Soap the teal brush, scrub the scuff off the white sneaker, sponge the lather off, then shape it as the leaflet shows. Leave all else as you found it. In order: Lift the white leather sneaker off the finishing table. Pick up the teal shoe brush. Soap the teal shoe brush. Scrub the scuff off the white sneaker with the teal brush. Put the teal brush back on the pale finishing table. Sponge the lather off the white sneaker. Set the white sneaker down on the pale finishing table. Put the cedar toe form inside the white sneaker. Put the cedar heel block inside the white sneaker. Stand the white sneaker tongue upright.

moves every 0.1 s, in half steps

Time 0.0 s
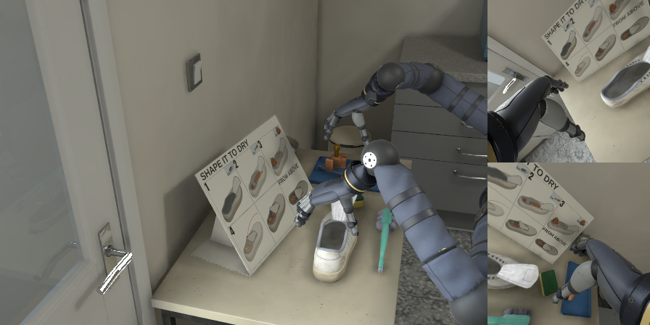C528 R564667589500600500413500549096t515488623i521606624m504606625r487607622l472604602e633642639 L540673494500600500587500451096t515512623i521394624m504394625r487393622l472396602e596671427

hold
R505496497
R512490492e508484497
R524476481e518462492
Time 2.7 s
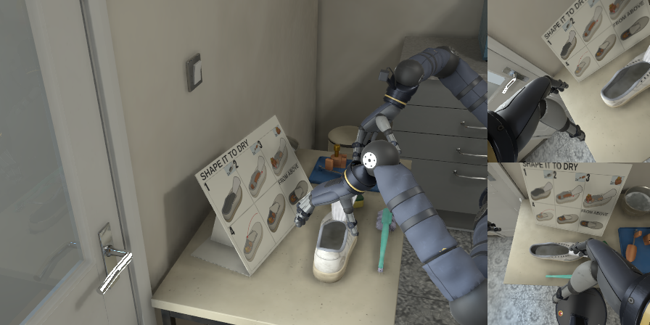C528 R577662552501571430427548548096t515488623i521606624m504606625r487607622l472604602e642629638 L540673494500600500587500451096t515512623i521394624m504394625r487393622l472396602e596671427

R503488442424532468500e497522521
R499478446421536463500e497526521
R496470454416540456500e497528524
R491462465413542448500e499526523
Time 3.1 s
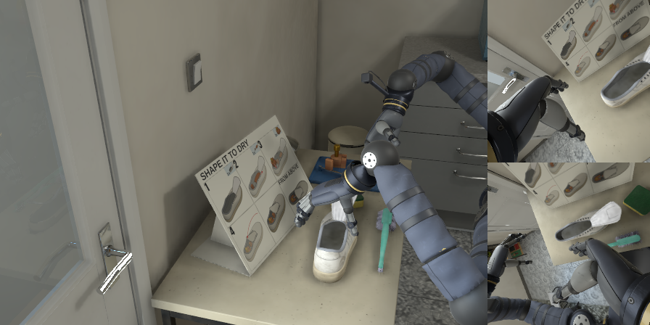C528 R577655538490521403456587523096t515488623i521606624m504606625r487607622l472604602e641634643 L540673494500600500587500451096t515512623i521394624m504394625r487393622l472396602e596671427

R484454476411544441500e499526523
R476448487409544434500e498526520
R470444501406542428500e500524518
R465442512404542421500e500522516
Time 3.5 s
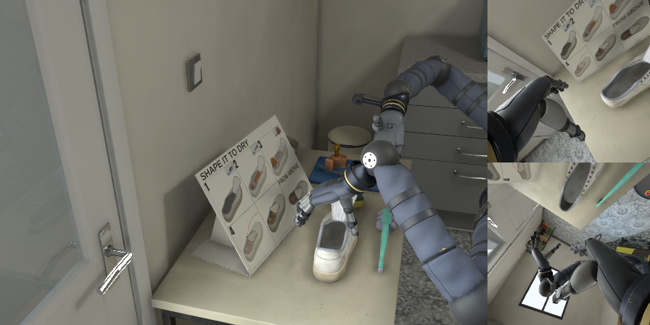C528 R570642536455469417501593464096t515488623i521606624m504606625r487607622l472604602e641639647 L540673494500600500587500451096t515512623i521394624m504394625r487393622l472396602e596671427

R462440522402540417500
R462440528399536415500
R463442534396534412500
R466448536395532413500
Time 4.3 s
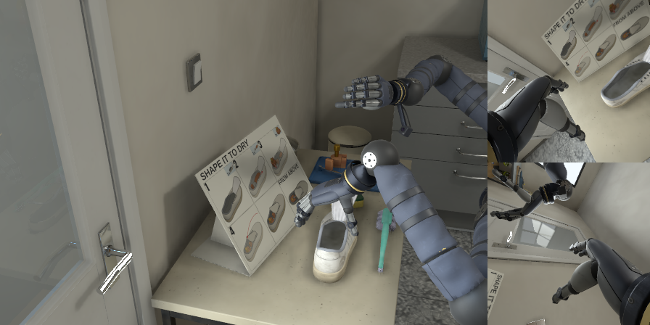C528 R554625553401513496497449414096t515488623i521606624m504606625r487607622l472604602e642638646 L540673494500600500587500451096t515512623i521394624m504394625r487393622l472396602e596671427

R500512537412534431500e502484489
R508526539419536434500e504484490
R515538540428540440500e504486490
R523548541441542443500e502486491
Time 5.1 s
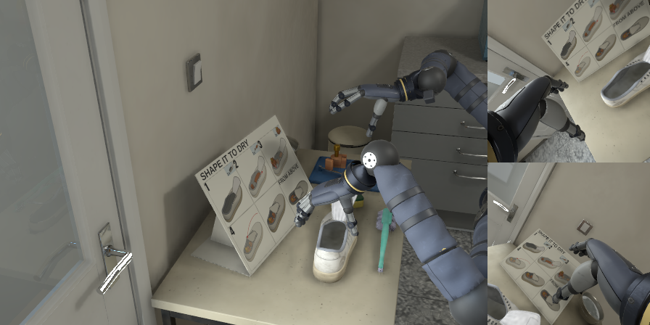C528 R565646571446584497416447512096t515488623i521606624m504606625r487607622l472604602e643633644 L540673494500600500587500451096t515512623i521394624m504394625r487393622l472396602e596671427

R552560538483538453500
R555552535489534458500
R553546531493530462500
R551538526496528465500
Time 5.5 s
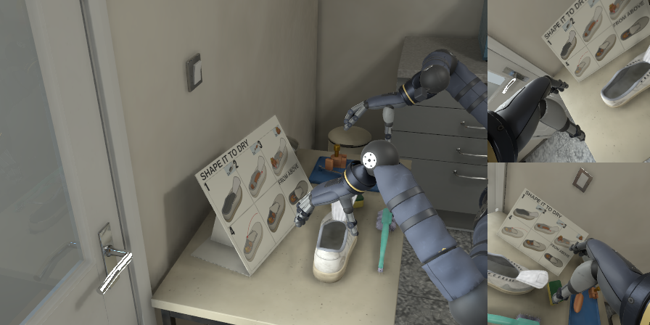C528 R578659578474596497411477539096t515488623i521606624m504606625r487607622l472604602e643633644 L540673494500600500587500451096t515512623i521394624m504394625r487393622l472396602e596671427

R548532524499524467500
R542524518501518474500
R536518516503514479500
R529512512502512483500
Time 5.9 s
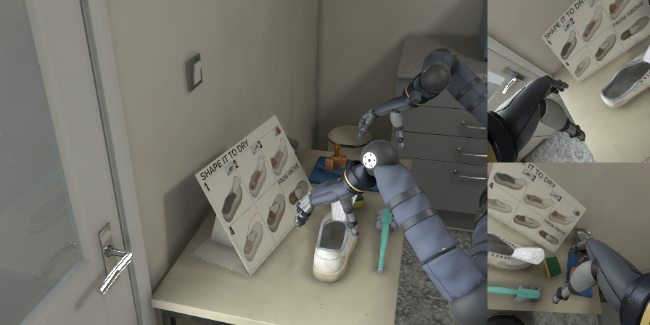C528 R588665583493600499415495553096t515488623i521606624m504606625r487607622l472604602e644632644 L540673494500600500587500451096t515512623i521394624m504394625r487393622l472396602e596671427

R521508510501508487500
R513504506502506491500
R506502502501502496500
hold
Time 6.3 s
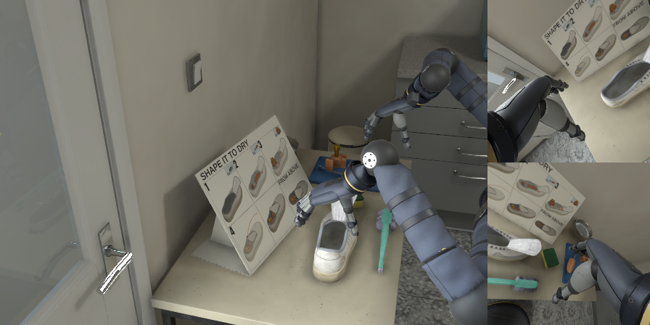C528 R591667584500600500418500557096t515488623i521606624m504606625r487607622l472604602e644632643 L540673494500600500587500451096t515512623i521394624m504394625r487393622l472396602e596671427

hold
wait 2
Ri501500500r500489501l500498501
Ri502500500m501500500r500458494l502476507
Rm502500500r502436467l506446496
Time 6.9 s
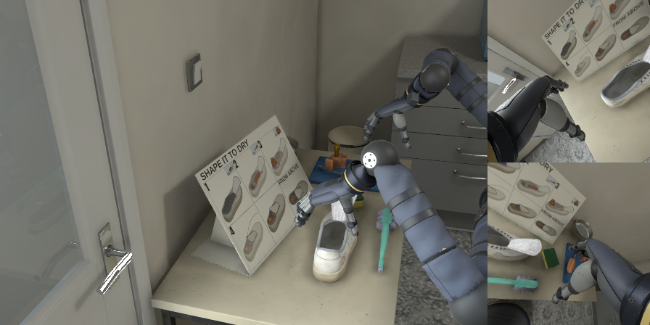C528 R591667584500600500418500557096t515488623i522605624m504606625r487592622l472599605e644632643 L540673494500600500587500451096t515512623i521394624m504394625r487393622l472396602e596671427

Ri502500500m502500500r503447447l507438468
Rr502475452l504460454
Rl502487464
hold
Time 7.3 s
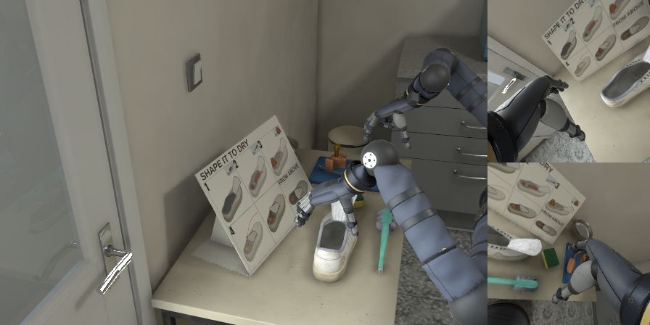C528 R591667584500600500418500557096t515488623i524605624m506606625r490540568l478538566e644632643 L540673494500600500587500451096t515512623i521394624m504394625r487393622l472396602e596671427

Rr500500498
R503504503l501500498
R509512508e512498508
R517524517l500500498e528490517
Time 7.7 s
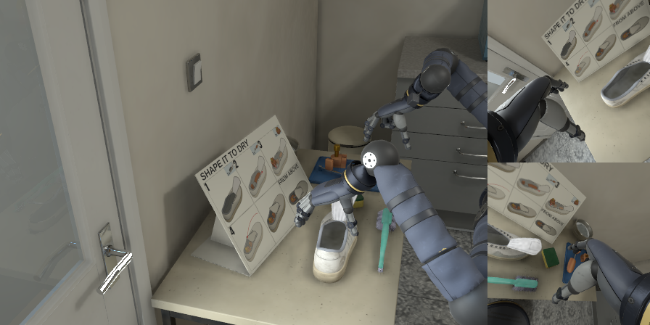C528 R592668585500600500418500557096t515488623i524605624m506606625r490540567l479539562e645632644 L540673494500600500587500451096t515512623i521394624m504394625r487393622l472396602e596671427

R527538527l500500498e544484525
R539550537e548494537
R548558542l500500498e543514545
R545556542
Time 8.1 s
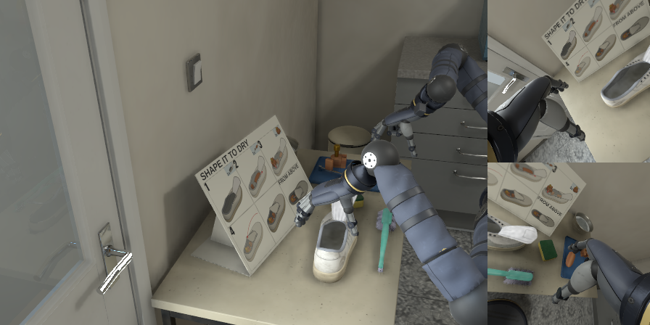C528 R600678592500600500418500557096t515488623i524605624m506606625r490540566l478539560e654632652 L540673494500600500587500451096t515512623i521394624m504394625r487393622l472396602e596671427

R541550538
R532538530
R521524518
R511512509
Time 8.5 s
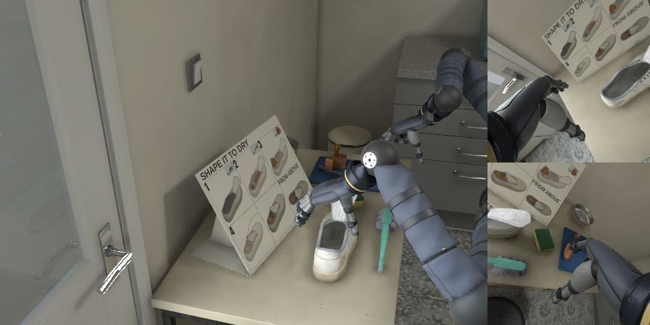C528 R607686598500600500418500557096t515488623i524605624m506606625r490540566l478539559e660637659 L540673494500600500587500451096t515512623i521394624m504394625r487393622l472396602e596671427

hold
hold
hold
B500500505
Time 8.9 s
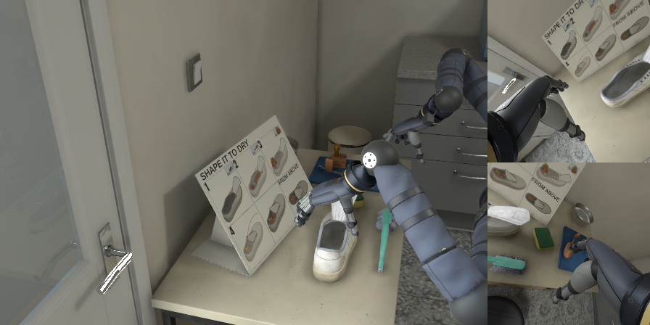C528 R607687599500600500418500557096t515488623i524605624m506606625r490540566l478539559e660637659 L540673494500600500587500451096t515512623i521394624m504394625r487393622l472396602e596671427

B500500519
L501500498 B500500537
L501500496 B500500552
R498500496 B500500561
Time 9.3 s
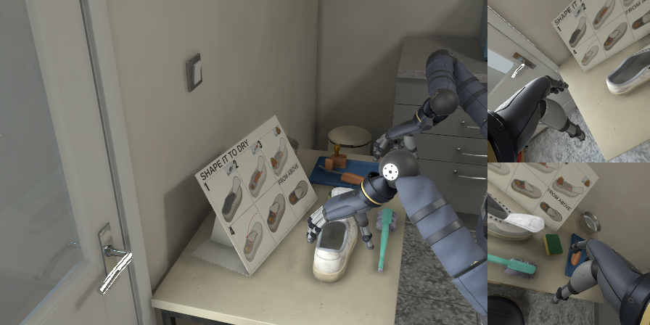C528 R601687590500600500411500546096t515488623i524605624m506606625r490540566l478539559e648637657 L546673477500600500592500462096t515512623i521394624m504394625r487393622l472396602e607671419

R500500497 B500500565
L501498498 B500500562
B500500554
L502500501 B500500540
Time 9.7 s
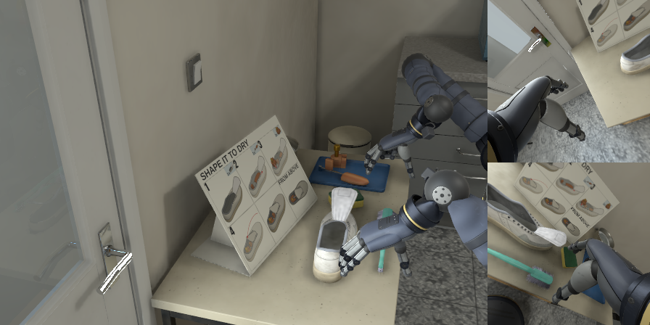C528 R593687574500600500405500530096t515488623i524605624m506606625r490540566l478539559e627637648 L559673454500600500598500478096t515512623i521394624m504394625r487393622l472396602e630672407

L499500504 B500500523
R500500503
R500500506 L499500504
hold
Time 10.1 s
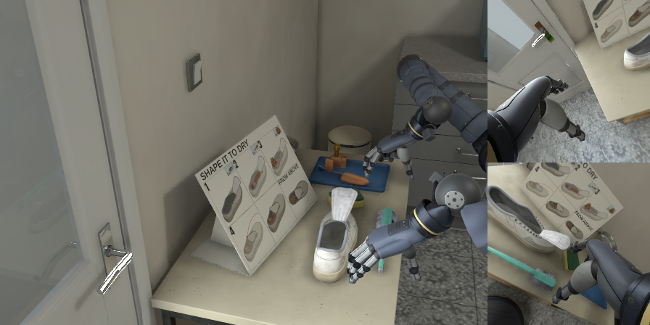C528 R592687573500600500404500528096t515488623i524605624m506606625r490540566l478539559e622637646 L561673451500600500598500481096t515512623i521394624m504394625r487393622l472396602e636671405

hold
hold
L502504510503502500500
L503510524507504501500
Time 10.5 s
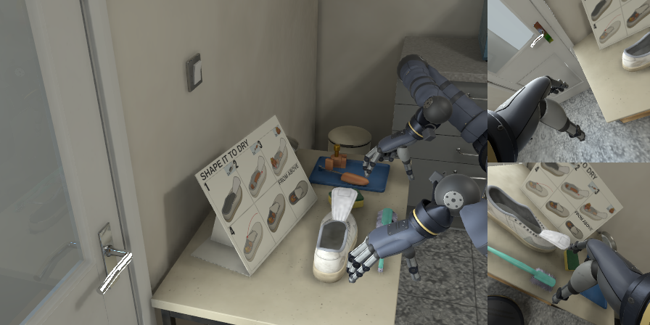C528 R592687573500600500404500528096t515488623i524605624m506606625r490540566l478539559e623637647 L561674453500600501598500480096t515512623i521394624m504394625r487393622l472396602e635671405

L506520545516508500500
L506528563523512501500
L505534579527514502500
L507534589527516502500
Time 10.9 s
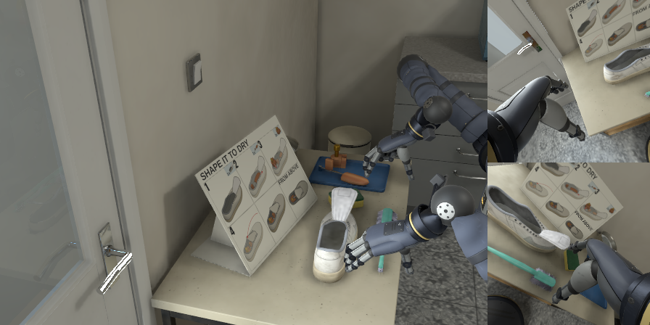C528 R592687573500600500404500528096t515488623i524605624m506606625r490540566l478539559e623637647 L563680468500598518596505471096t515512623i521394624m504394625r487393622l472396602e631682406

L505528595524514503500
L503522590521512503500e494498500
L502514574514508502500e471518509
L497508558510504501500e452534519
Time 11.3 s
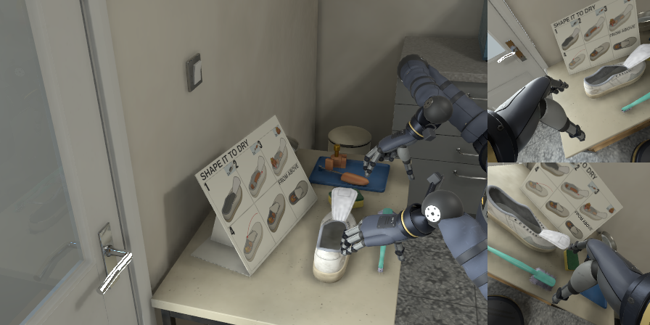C528 R592687573500600500404500528096t515488623i524605624m506606625r490540566l478539559e623637647 L564684486500595531593511465096t515512623i521394624m504394625r487393622l472396602e627685408

L493504550506504500500
L495504549504504501500
L493506563502502501500
L489506586497500500500
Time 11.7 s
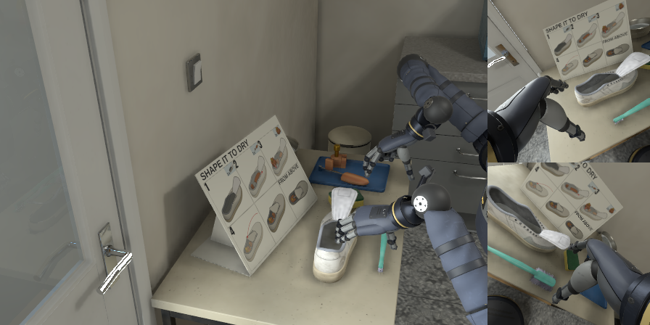C528 R592687572500600500404500528096t515488623i524605624m506606625r490540566l478539559e623637647 L562686499501595533592512463096t515512623i521394624m504394625r487393622l472396602e614692415

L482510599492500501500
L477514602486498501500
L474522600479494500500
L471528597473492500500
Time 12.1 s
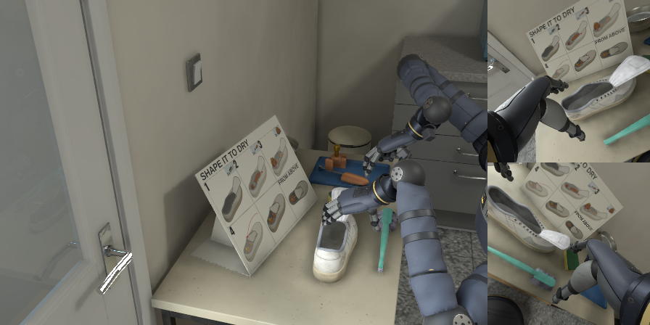C528 R592687573500600500404500528096t515488623i524605624m506606625r490540566l478539559e623637646 L558689518501597523593508464096t515512623i521394624m504394625r487393622l472396602e590694435

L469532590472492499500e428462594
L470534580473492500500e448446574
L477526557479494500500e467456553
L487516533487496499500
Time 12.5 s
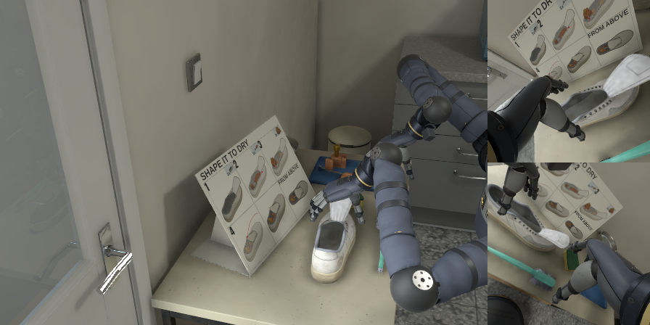C528 R592687573500600500404500528096t515488623i524605624m506606625r490540566l478539559e623637646 L551696535500600502595500469096t515512623i521394624m504394625r487393622l472396602e577685453

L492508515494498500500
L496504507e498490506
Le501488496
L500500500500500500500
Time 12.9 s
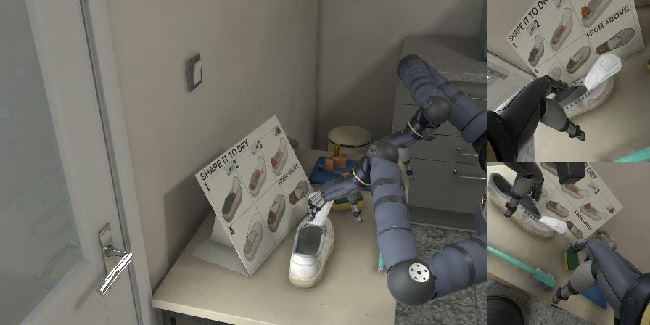C528 R592687573500600500404500528096t515488623i524605624m506606625r490540566l478539559e623637647 L551697537500600500595500469096t515512623i521394624m504394625r487393622l472396602e576683456

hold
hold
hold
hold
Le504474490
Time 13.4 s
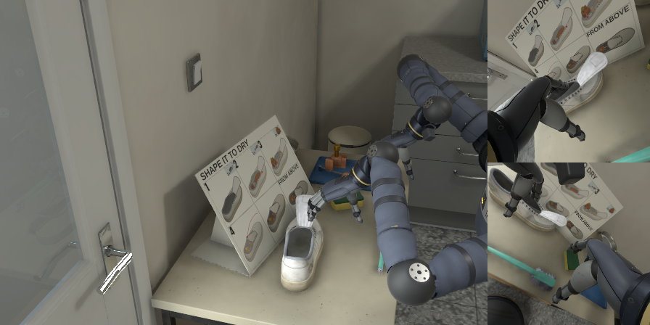C528 R592687573500600500404500528096t515488623i524605624m506606625r490540566l478539559e623637647 L551697537500600500595500469096t515512623i521394624m504394625r487393622l472396602e576682456

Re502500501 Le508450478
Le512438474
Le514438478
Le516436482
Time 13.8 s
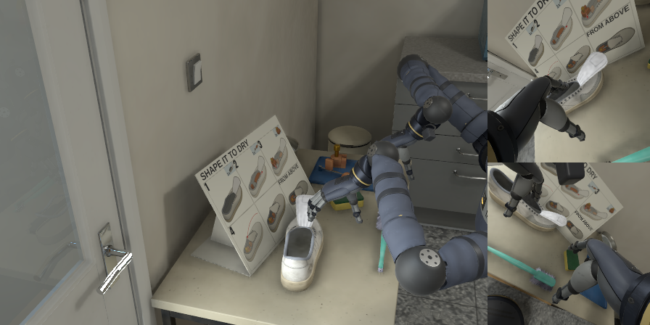C528 R592687573500600500404500528096t515488623i524605624m506606625r490540566l478539559e623637647 L551697537500600500595500469096t515512623i521394624m504394625r487393622l472396602e578670451

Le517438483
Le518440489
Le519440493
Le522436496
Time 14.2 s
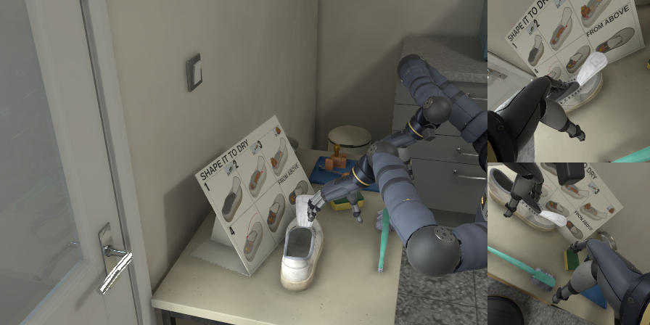C528 R592687573500600500404500528096t515488623i524605624m506606625r490540566l478539559e623637647 L551697537500600500595500469096t515512623i521394624m504394625r487393622l472396602e582657449

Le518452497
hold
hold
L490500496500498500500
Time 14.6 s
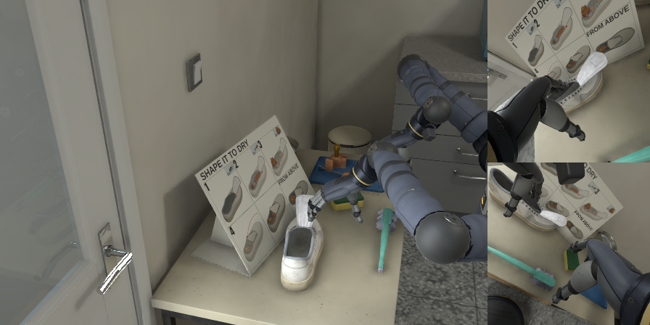C528 R592687573500600500404500528096t515488623i524605624m506606625r490540566l478539559e623637647 L551697537500600500595500469096t515512623i521394624m504394625r487393622l472396602e585651448

L477500493500496500500
L455500487500494500500
L436502482500492500500
L425502477500490500500
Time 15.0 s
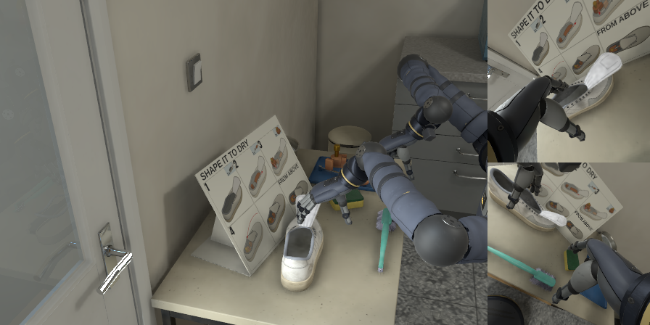C528 R592687573500600500404500528096t515488623i524605624m506606625r490540566l478539559e623637647 L542697534500600500596500474096t515512623i521394624m504394625r487393622l472396602e584653448

L423504475502490501500e496506505
L441516483502492501500
L464528490
L483540495499498502500
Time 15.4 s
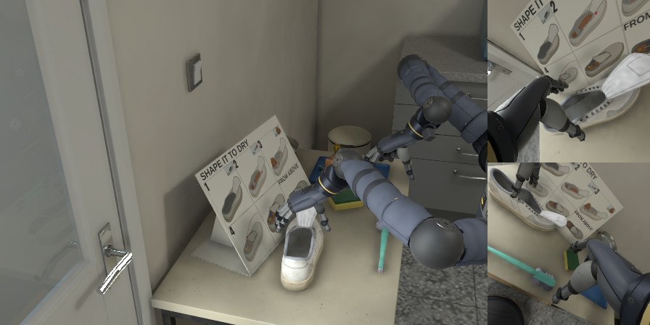C528 R592687573500600500404500528096t515488623i524605624m506606625r490540566l478539559e623637647 L529699531501600500598499479096t515512623i521394624m504394625r487393622l472396602e583655449

L494548498
L502554501
L502552501
L501542498
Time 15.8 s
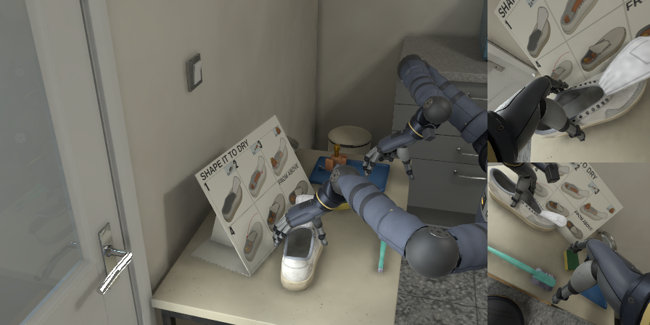C528 R592687573500600500404500528096t515488623i524605624m506606625r490540566l478539559e623637647 L528711530500600500598500479096t515512623i521394624m504394625r487393622l472396602e581660449

L501528498
L500514500
hold
hold
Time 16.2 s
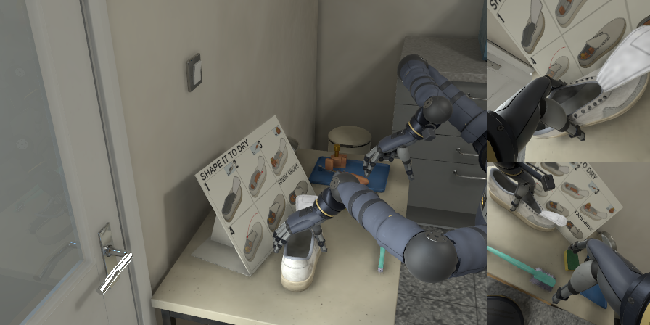C528 R592687573500600500404500528096t515488623i524605624m506606625r490540566l478539559e623637647 L528715530500600500598500479096t515512623i521394624m504394625r487393622l472396602e581662449

Lt500496501m500504500r500504500l500503502
Lm500505500r500505500
Lm500505500r500505500l500503502
Lt500493500m500505500r500505500l500504502
Lt500494500m500505500r500505500
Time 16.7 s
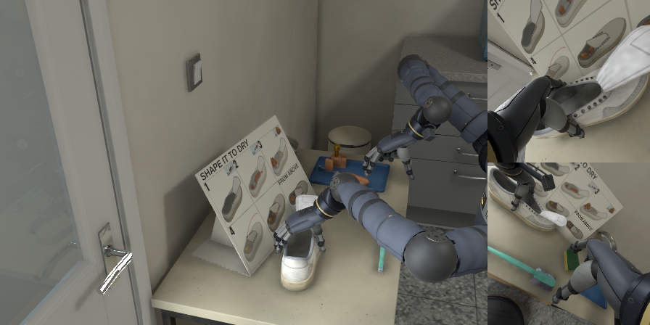C528 R592687573500600500404500528096t515488623i524605624m506606625r490540566l478539559e623637647 L528715530500600500598500479095t515507624i521394624m504399625r488399622l472399604e581662449

Lt500494500m500505500r500505500l500503502
Lt500495500m500505500r500505500
Lt500494500m500505500r500505500l500502501
Lt500499500m500505500r500505500l501505502
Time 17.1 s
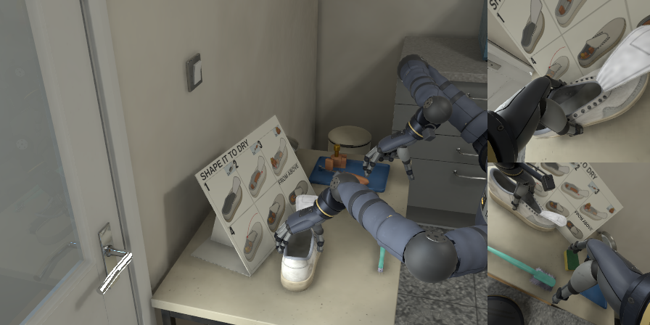C528 R592687573500600500404500528096t515488623i524605624m506606625r490540566l478539559e623637647 L528715530500600500598500479086t515501624i521394624m504406625r488406621l472404606e581662449

Lm500501500r500505500l500501500
Lt500483501i500508502m500503500r500499500
L503500500t501465499i499515504m500506500r500497500l500497499
Lt502454494i499521504m500511499r500497500l500499499
Lt502457494i499516503m500512499r500502500l500501501
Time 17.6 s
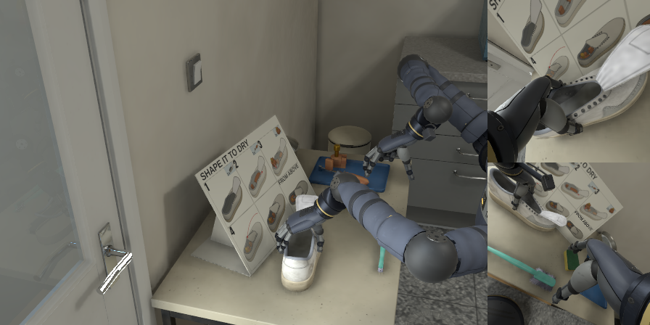C528 R592687573500600500404500528096t515488623i524605624m506606625r490540566l478539559e623637647 L528715530500600500598500479080t515499625i521401626m504407625r488405621l472404607e581662449

Li500516503m500513499r500506500l500504502
Ll500504502
Lt502457493r500504500
Rt500504501i500493501m500496500 L500500500r500499500l500501500
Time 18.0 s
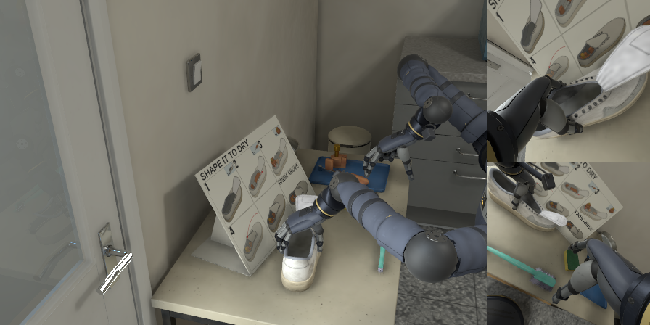C528 R592687573500600500404500528096t515488623i524605624m506606625r490540566l478539559e623637647 L528715530501600500598499479080t515500624i521402626m504408625r487408621l472407608e581662449

R501508498t500512501i500485501m500488500 L500488500
R501520496t500511501i500486501m500488500 L500474500e504484498
R502538491t500513500i500489500m500488500 L499454502502500501500r500503500l500499500e506476500
R505554488500502500500t500512500i500496500m500488500 L500442503501498498500e505472504
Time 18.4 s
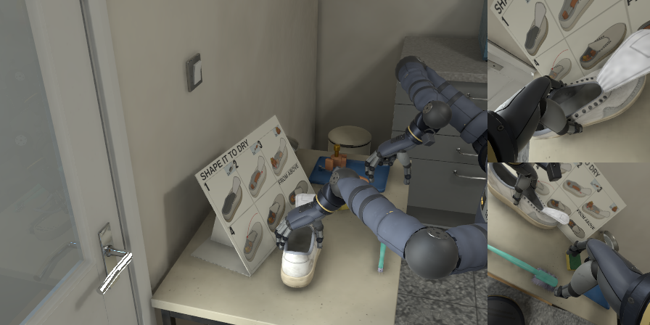C528 R592692572500600500404500528077t515500624i524590626m506594625r490540566l478539559e621638645 L528710530501600500598499479080t515499624i522401626m503408625r487406621l472406607e581659449

R506562487t500506500i500496500m500490500 L500446503501496496500
R506560487t500506500i500496500m500495500 L500454506504492493500t503456493i498515502r500501500l500502501
R504544490i500496500m500497500 L504450514505484488500
R502524494t500504500i500499500r500500499 L507436525506478481500
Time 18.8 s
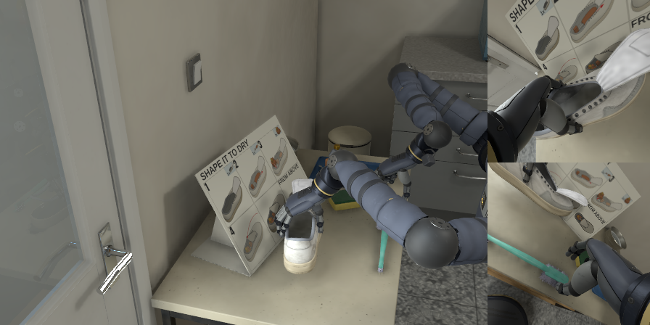C528 R593703569500600500404500528062t515508624i524585626m506585625r490540566l478539559e615642642 L528701531505600501599495484078t515499624i521404627m503408625r487407621l472406607e581655452

R504510498t500514499i499495500m500492499r500500498l501501498 L514424542508474478500i500511502m501513499
R503504500t500504500i500498500m500498500r500500499l501500500 L519420554508472478500e492456567
Rt500498500i500499500m500501500r500500501 L521422561507472477500e495454575
Rr500500501 L523422565507474477500e497458580
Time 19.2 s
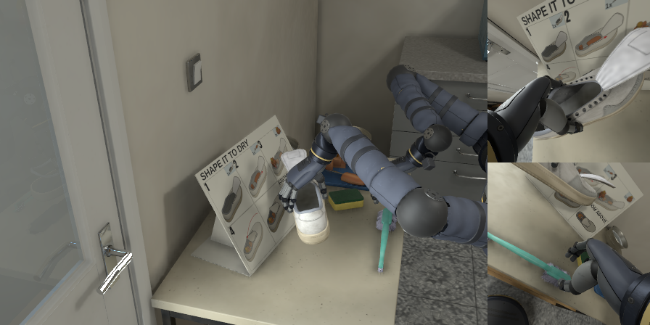C528 R593705569500600500404500528051t515515624i523582626m506581625r490540566l479539559e614643641 L533684543522597510597477506079t516498625i521402626m503407625r487407621l472406607e579646466

L523430565508476478500e499466577
L521440561509478481500e504474568
L516456543506482487500t500458493i499514502r500502501l501501500
L509472526504490493500
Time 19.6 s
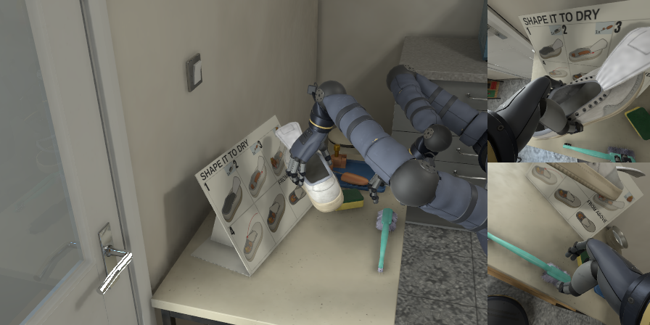C528 R593705569500600500404500528057t515510624i524583626m506583625r490540566l479539559e614643641 L537671555533592520591463520079t517498625i521403627m503407625r487407621l472406607e580640481

L504486511503496497500
L502494501503498500500i500510502m502513499r500504500l501500500
L501496498
hold
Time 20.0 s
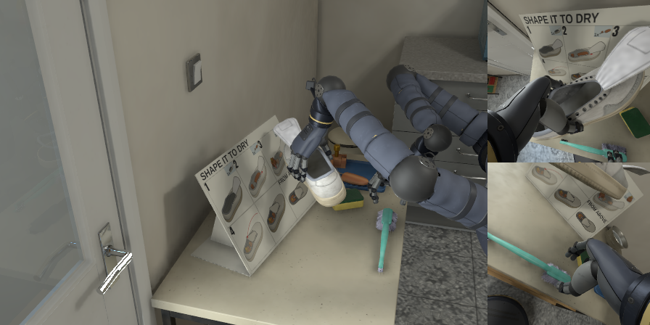C528 R593705569500600500404500528057t515510624i524583626m506583625r490540566l479539559e614643641 L538669557534592521590462522079t517498625i521402626m504407625r487407622l472406607e580639483

Lt498458493i500513502r501502500l500501500
hold
R502504501
R503512500
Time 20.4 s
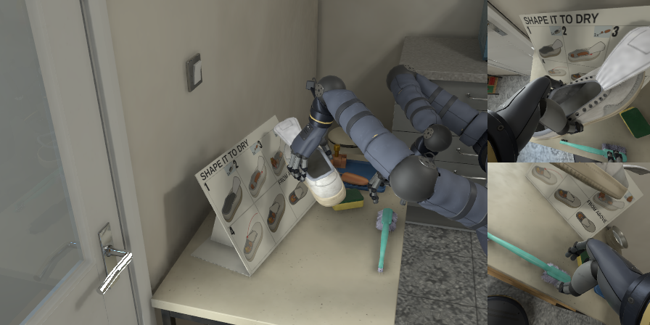C528 R593706569500600500404500528057t515510624i524583626m506583625r490540566l479539559e614643641 L538669557534592521590462522078t517498624i521404627m504407625r488407622l472406607e580639483

R501526498
R501542498
R503548500500502500500
R503548500
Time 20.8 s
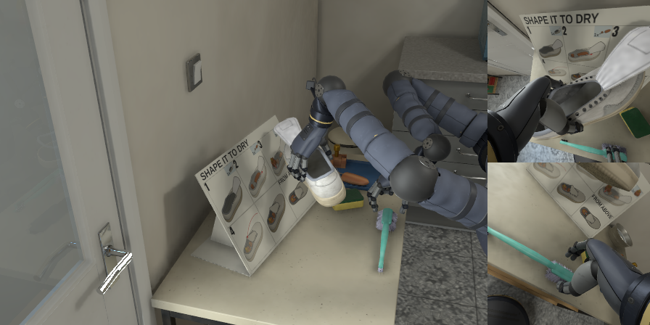C528 R593714569500600500404500529057t515510624i524583626m506583625r490540566l479539559e611648640 L538669557534592521590462522078t517498624i521404627m504407625r488407622l472406607e580639483

R500540500
R500528500
R503516500e495504496 Lt497457493i500510502
R503506500e500496497
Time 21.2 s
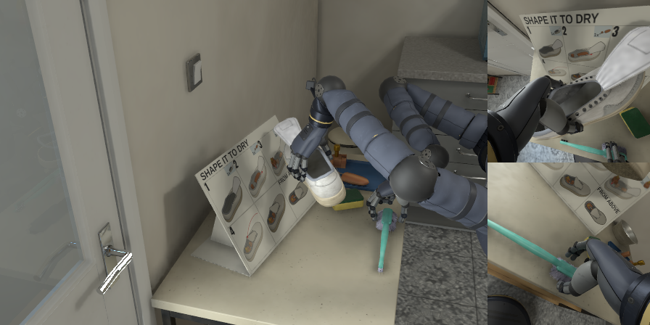C528 R593720569500600500404500529057t515510624i524583626m506583625r490540566l479539559e608651639 L538669557534592521590462522078t517498624i521404627m504407625r488407622l472406607e580639483

hold
hold
Rt500506500i500495500m500495500
hold
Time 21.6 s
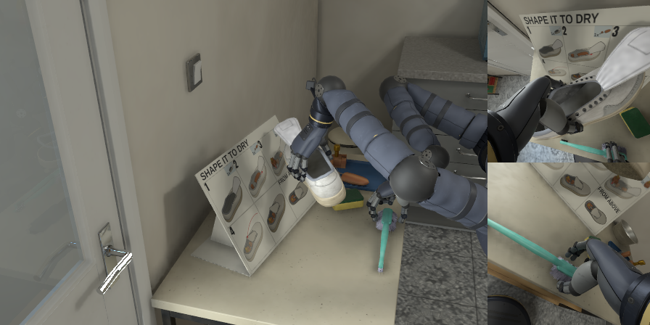C528 R593721569500600500404500529053t515513624i524581626m506581625r490540566l479539559e609651639 L538669557534592521590462522079t517498624i521402627m504407625r488407622l472406607e580639483

Rt500506500m500495500
Rt500504500i500495500m500495500
Rt500504500i500494500m500495500
Rm500495500
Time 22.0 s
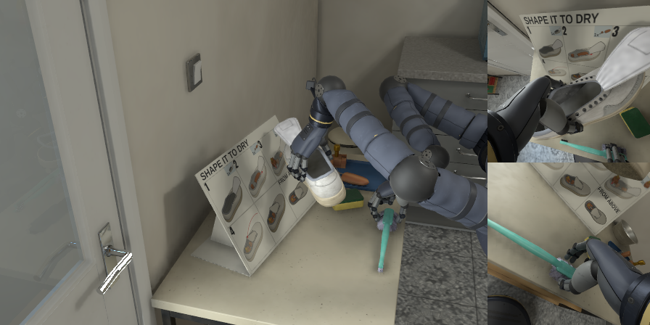C528 R593720569500600500404500529042t515518624i524575626m506575625r490540566l479539559e609651639 L538669557534592521590462522079t517498624i521402627m504407625r488407622l472406607e580639483

Rt500499500i500494500m500495500
Rt500501500i500498500m500499500 Lt496458493r500502500
Rt501514498i499493499m500495499r500501498l500500499
Rt502529493i499489497m500490496r500500497l500500498
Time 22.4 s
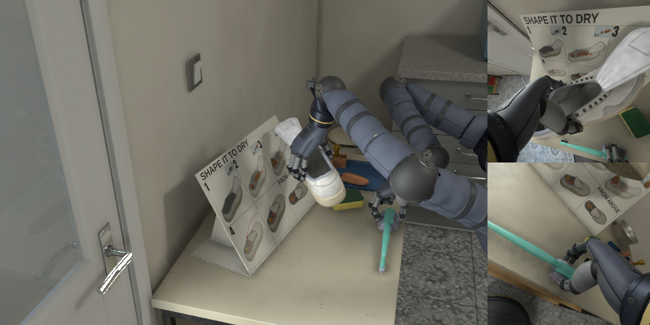C528 R593720569500600500404500529041t515517624i524573626m506573625r490540566l479539559e609651639 L538669557534592521590462522079t516499624i521402627m504407625r488407621l472406607e580639483

Rt503536489i498484496m500485495l501500497
Ri498483495r500500497
Rt503534489i498481495m499483494r500500497l501501497
hold
Rr500500497l500500498
